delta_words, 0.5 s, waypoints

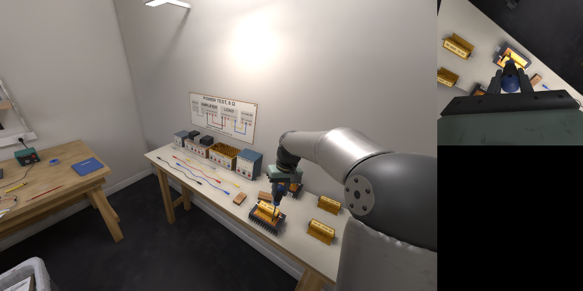R 235 462 473, 0 100 3, -100 0 -4, 31. Base. Camera 684, 0 47 88, 100 0 0

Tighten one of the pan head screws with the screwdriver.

R left 1 down 3 away 1 tipnear 1 cw 69 close 9 B500500500
